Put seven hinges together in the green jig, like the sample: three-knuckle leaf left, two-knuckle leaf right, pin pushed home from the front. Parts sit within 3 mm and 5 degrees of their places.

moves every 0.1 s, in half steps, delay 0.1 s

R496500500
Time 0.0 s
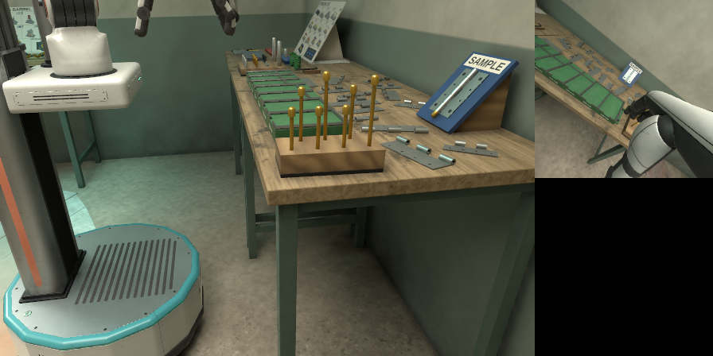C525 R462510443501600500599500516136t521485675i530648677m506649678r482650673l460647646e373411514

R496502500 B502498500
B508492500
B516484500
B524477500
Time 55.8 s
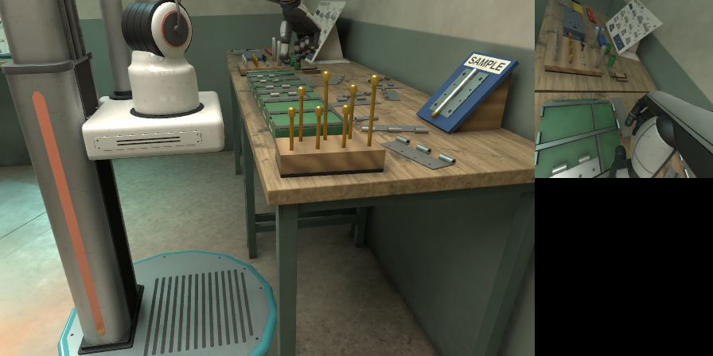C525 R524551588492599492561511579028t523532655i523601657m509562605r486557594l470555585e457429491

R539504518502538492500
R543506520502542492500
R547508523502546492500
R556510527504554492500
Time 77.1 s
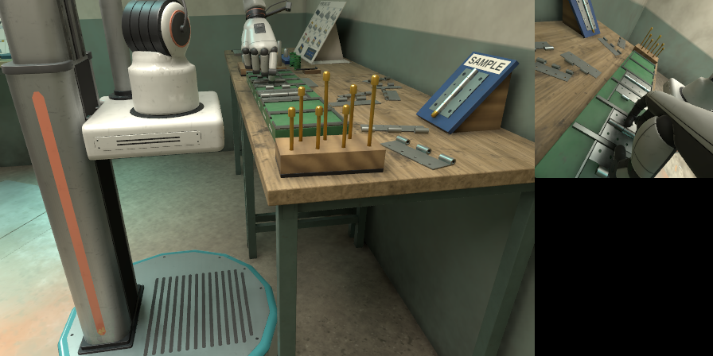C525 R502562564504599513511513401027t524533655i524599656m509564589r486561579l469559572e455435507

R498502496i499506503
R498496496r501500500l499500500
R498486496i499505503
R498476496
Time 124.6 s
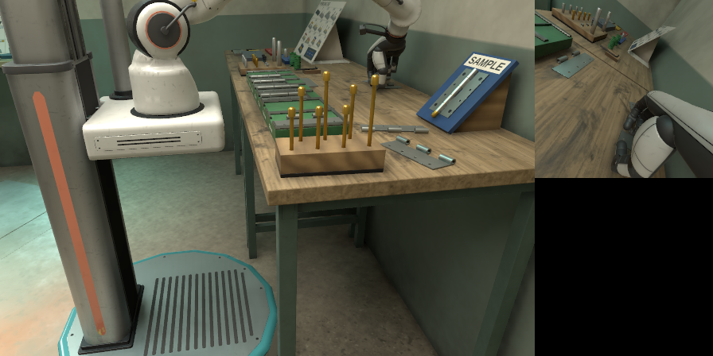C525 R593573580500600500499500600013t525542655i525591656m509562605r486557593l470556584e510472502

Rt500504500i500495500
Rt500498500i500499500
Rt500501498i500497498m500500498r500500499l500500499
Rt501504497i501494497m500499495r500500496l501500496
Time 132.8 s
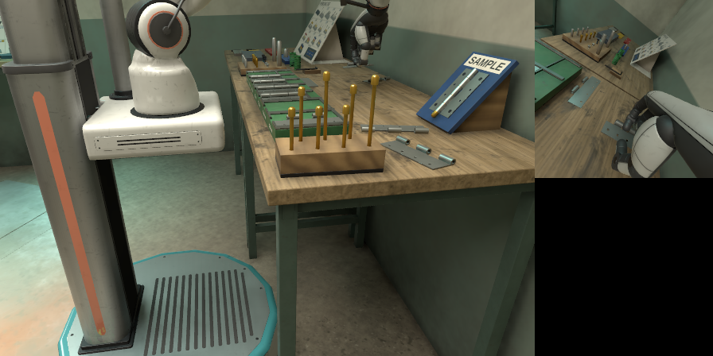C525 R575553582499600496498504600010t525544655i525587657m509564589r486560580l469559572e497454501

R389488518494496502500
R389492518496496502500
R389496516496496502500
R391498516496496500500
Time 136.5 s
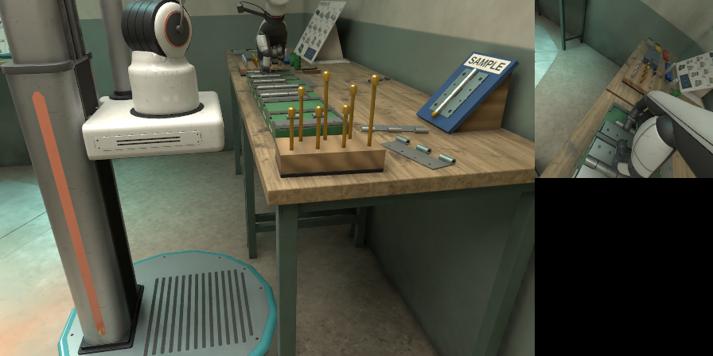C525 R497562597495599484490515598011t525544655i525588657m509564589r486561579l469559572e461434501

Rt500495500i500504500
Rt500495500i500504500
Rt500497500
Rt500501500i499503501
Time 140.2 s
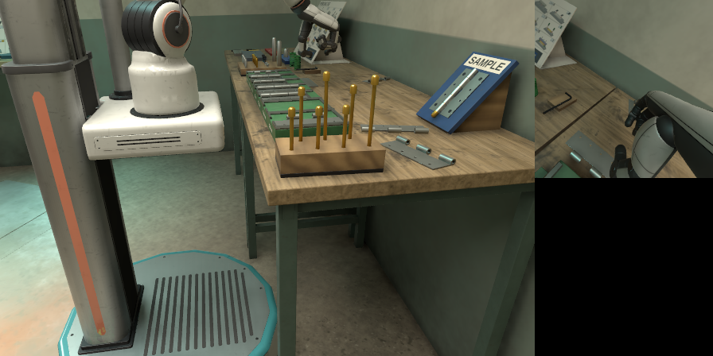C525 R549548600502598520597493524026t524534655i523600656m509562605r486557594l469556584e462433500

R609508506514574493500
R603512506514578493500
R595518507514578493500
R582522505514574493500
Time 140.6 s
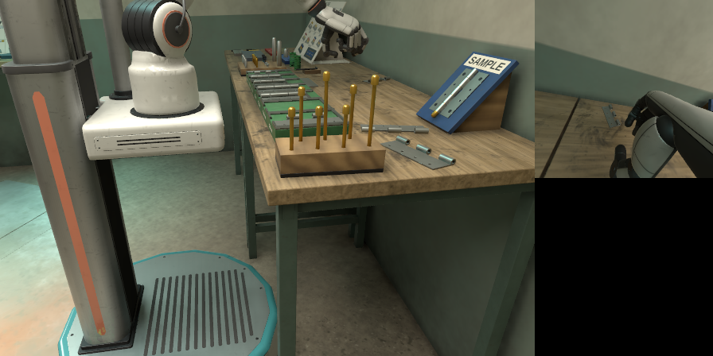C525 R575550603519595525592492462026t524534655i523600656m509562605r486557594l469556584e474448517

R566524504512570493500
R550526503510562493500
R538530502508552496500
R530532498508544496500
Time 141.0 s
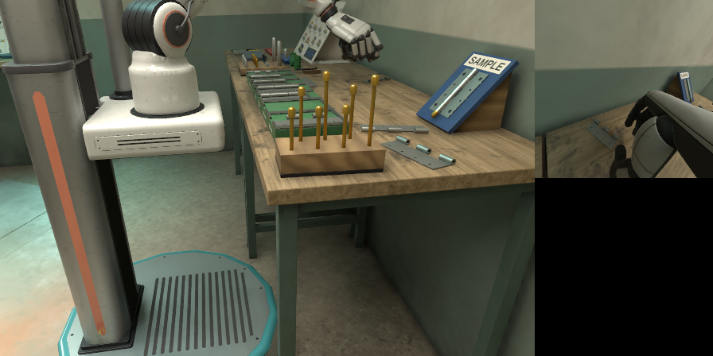C525 R588555604532593521565495424026t524534655i523600656m509562605r486557594l469556584e483468530

R520536497506534496500
R510538495504522498500
R504530494502512498500
hold
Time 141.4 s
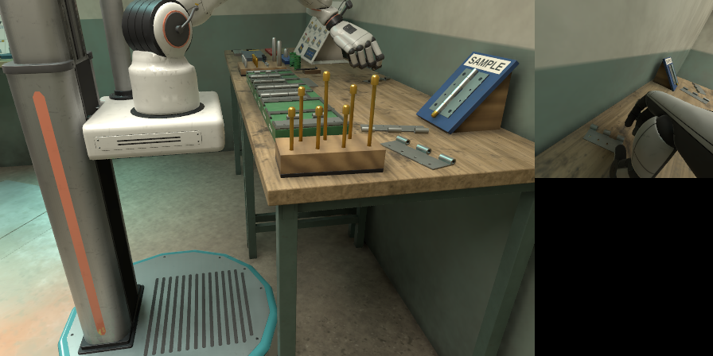C525 R592562604536592517549496413026t524534655i523600656m509562605r486557594l469556584e487480535

hold
hold
hold
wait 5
R500516492502500500500
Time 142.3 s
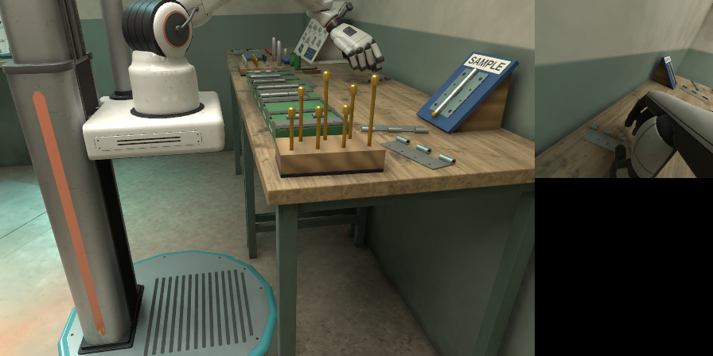C525 R592563604537591517549496413026t524534655i523600656m509562605r486557594l469556584e488482536

R502532492
R502542492
R498538494
R496530494
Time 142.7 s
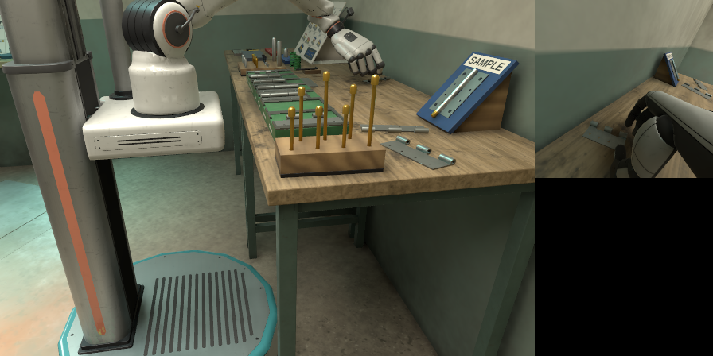C525 R593568604537591517549497413026t524534655i523600656m509562605r486557594l469556584e489485536

R496520494
hold
R496506492
Rt499499500
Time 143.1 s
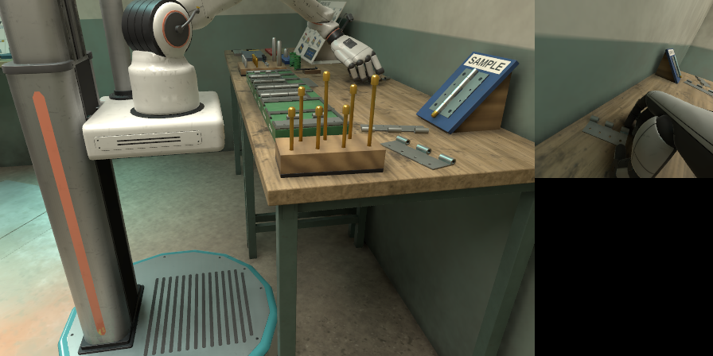C525 R593572604537591518549497413026t524534654i523600656m509562605r486557594l469556584e489487537

Rt499498501
hold
R496502492
R496502494t499504501i500497500
R496500494t500506500i501495500
hold
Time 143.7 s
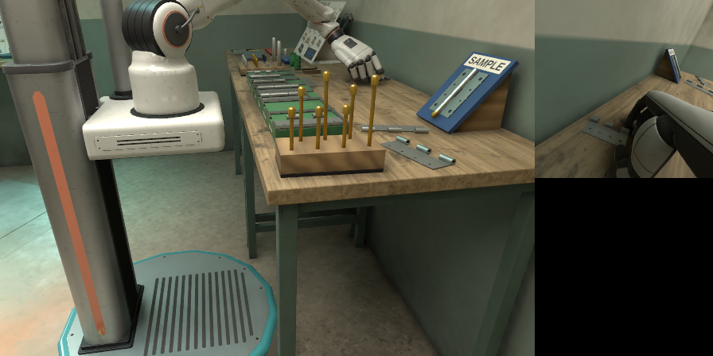C525 R593572604537591518549497413024t524535655i524599656m509562605r486557594l469556584e489487537

R496502492t501504500i501495500
Rt500499500i500499500
Rt500502499i500497499m500500498r500500498l501500499
Rt500505498i501494497m500500495r500500496l501501496
Rt500506498r500500496
R494500492t500508498i501493498m500500495r500500496l501501496
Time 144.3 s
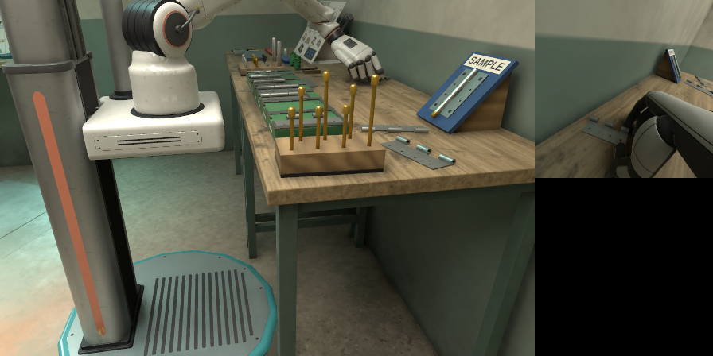C525 R593572604537591518549497413020t524537654i524595656m509562603r486557592l470556583e489487537

R489500487m500500496r500500496l501501497
R485500477m500500496r500500496l501501497
R476500467m500500496r500501496l500501497
R470500458t500507498i501495498m501500496r500501496l500500497
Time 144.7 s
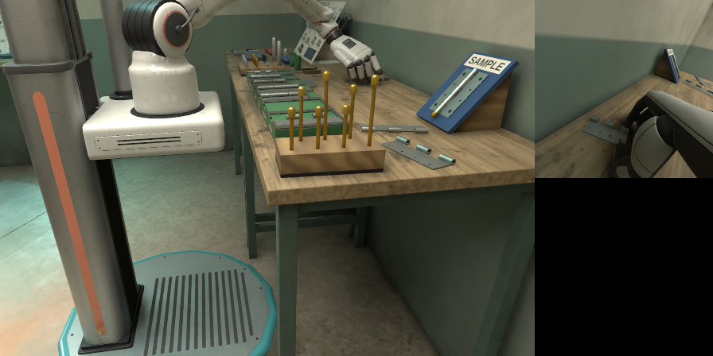C525 R592572602537591518549497413019t524537654i524594656m509562597r486557586l470558578e488483536

R461500448t499504499i500497499m501500496r499501496l500500497
R457500440t499503499i500498500m500501496r499501497l500501497
R454500438t499504499r499502498l500501499
R457500442i501496499m500501499l500501499
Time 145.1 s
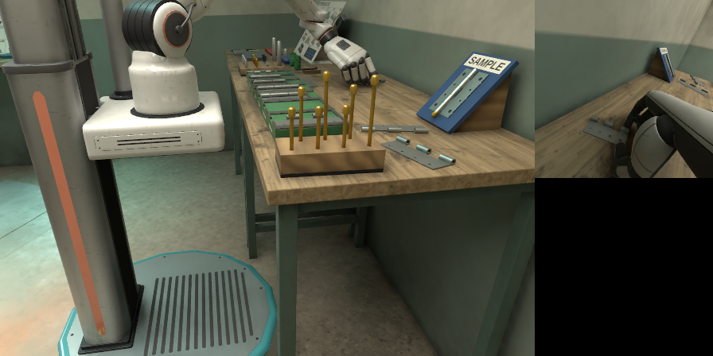C525 R584572592537591518549497413020t524537655i524595656m509562592r486558582l470558574e484469530

R461500446t500505498i501495498m500501499r500502499
R469500456t501506498i501494498r500502498l500500499
R476500467t501507498m500501499
R483500475t501508498i501493498
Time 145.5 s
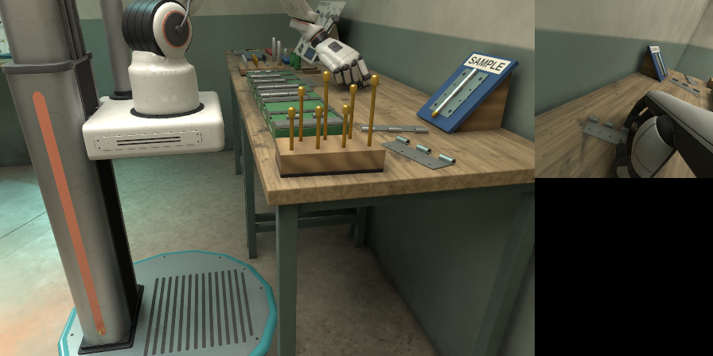C525 R576572581537591518549497413020t524537655i524594656m509564590r486561580l469559573e480457524

R489500485t500507498i501495498m500500499
Rt500504498i500497499
Rt500503499m500499501r500500501
Rm500499502l501500501
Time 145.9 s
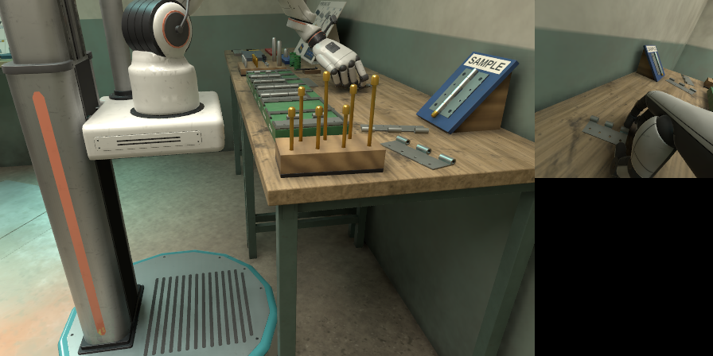C525 R574572578537591518549497413020t524538655i524594656m509564589r486561580l469559573e479456523

Rt500503499i500498499
R498498498t500501500i500499500m500501499l501500500
R498494498t500499500i500501500r500500499l500500499
R498490498i500501500
R498484496t500498500i500502500
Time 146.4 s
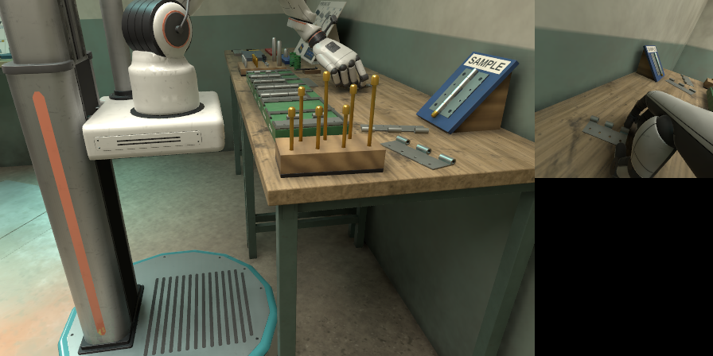C525 R574572579537591517549497413021t524537655i524595656m509564590r486561580l469559573e479456523

R498476496t500498500i500503500m500499504r500499502l500499502
R500470498m500498509r500499505l500499504
R502470500496500506500t499497500i499503500m500497511r500498505l501498504
R504470504493500512500t499498500m500499510r500498509l501498508
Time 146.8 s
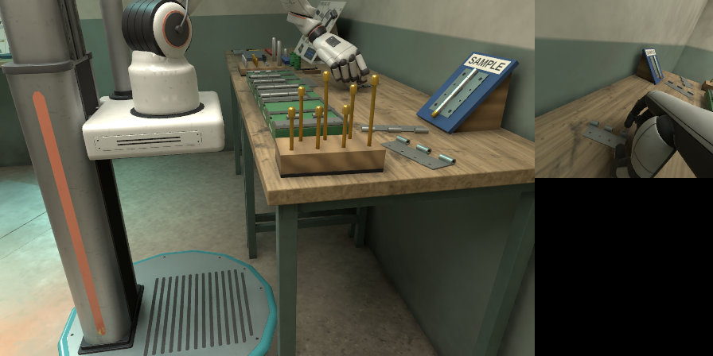C525 R574567579537591517549497413024t524535655i524598656m509563594r486559582l468558575e478454522

R508472508489500519500m500500506
R511474509485500525500m500501504r500499506l501499506
R513480511486500527500
R513484511486500527500r500500503
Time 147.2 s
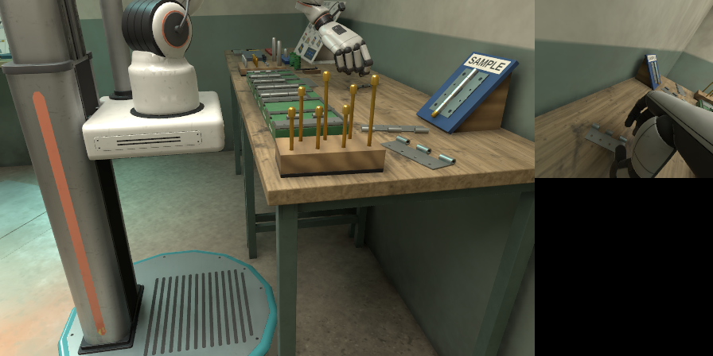C525 R576561580524597510549496413027t523533655i523600656m509562604r486557591l469556583e481457523

R510494507487500523500
R506504506489500519500l500500501
R502516502493500512500
R500522498496500506500
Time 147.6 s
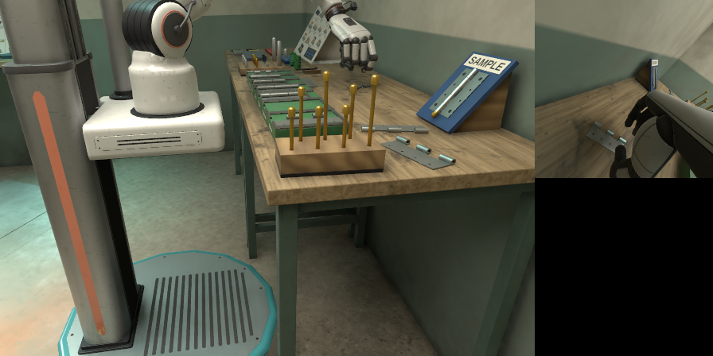C525 R577559582507600500549497413027t523533655i523600656m509562605r486557594l470555584e487469528

R498516494
R498506494500500500500
hold
hold
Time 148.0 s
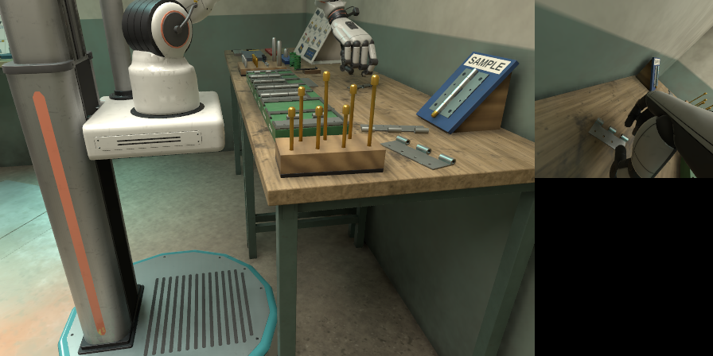C525 R577562583503600498549497413027t523533655i523600656m509562605r486557594l469555585e489473530

hold
hold
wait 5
R508508498
R520518499
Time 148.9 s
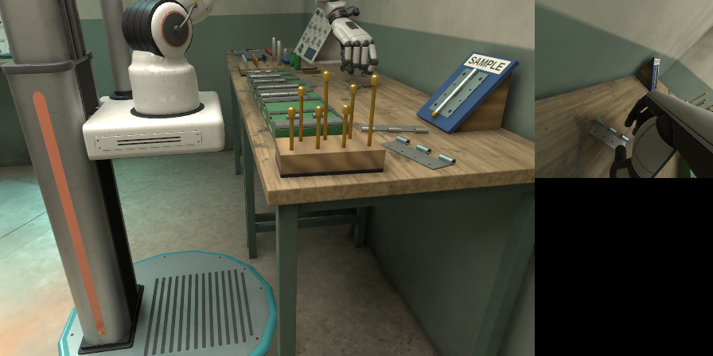C525 R578562583503600498549497413027t523533655i523600656m509562605r486557594l469555585e489474530

R522528497
R516532495
R508532496
R500530496
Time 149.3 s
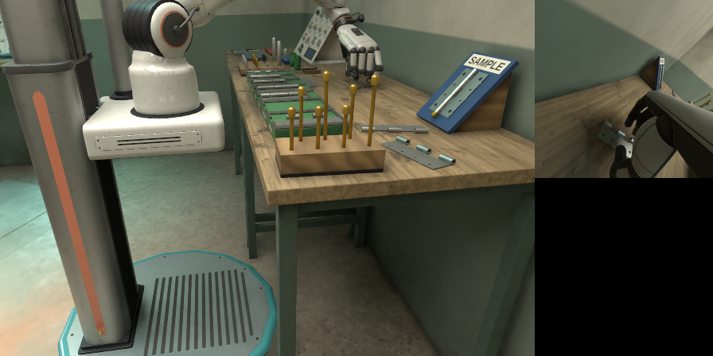C525 R583569583503600497549496413027t523533655i523600656m509562605r486557594l469555585e493483532

R496522494
R494516494
hold
R496504494
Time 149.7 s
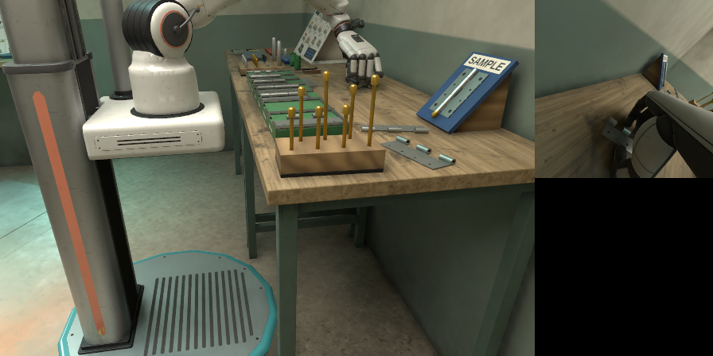C525 R583573584503600498549497413026t523533654i523600656m509562605r486557594l469555585e493484532

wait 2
R496502492t501499501
R496500492t501504501i500497500
Rt502506500i501495500
Rt501506500
Rt500501500i500495500
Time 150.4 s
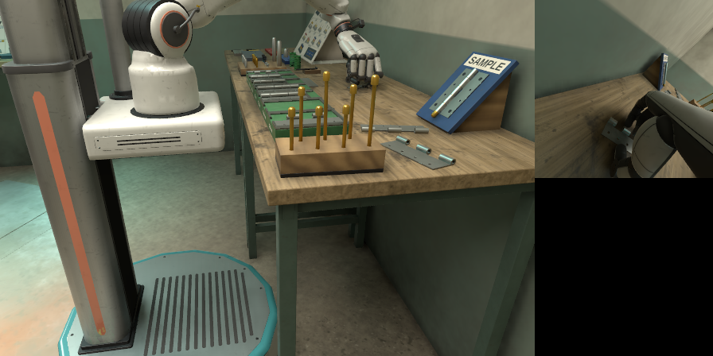C525 R583573584503600498549497413022t524536655i524597656m509562605r486557594l469555585e493484532

Rt500501499i500497499r500500499l501500499
Rt500507497i501492496m500500497r499500496l501501497
Rt501514495i502487494m500500495l501501496
Rt501515495i502487494r500500496l501501496
Rt502517495i502486496m500500495r500500496l501501496
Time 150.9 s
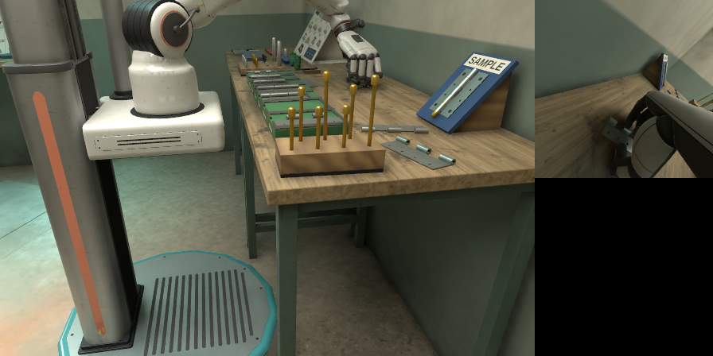C525 R583573584503600498549497413020t524537654i524594655m509562601r486557590l470556581e493484532

R494496492m500500496r500500496
R494492494t502517494m500500496r500501496l500501497
R496486494i502487495m500500496r500501496l500501497
R494480494
